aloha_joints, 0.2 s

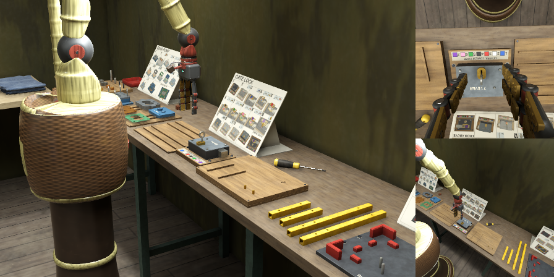R joints -3 6 34 113 1 27 -13, 459 23 214, 0 0 -100, -27 96 0, 60. Torso joints 410. Base. Camera -19 -1983 801, 25 91 -33, 96 -27 -1
[-0.049, 0.105, 0.586, 1.972, 0.010, 0.478, -0.234, 0.45, 0.410, 0.000, 0.000, 0.000]

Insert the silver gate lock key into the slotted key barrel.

done
